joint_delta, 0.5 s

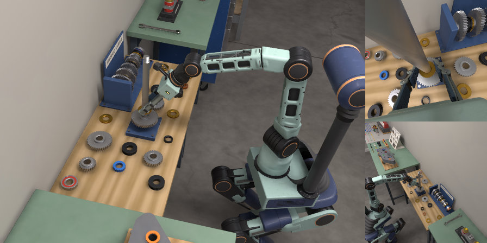R joints -23 1 -39 107 1 36 -1, 555 -151 123, 56 -16 -81, -28 -96 0, 50. Torso joints 13. Base. Camera 639 1014 1136, -15 -72 -68, -99 12 9

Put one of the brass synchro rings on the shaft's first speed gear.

R507515501532521458482492 B500500500
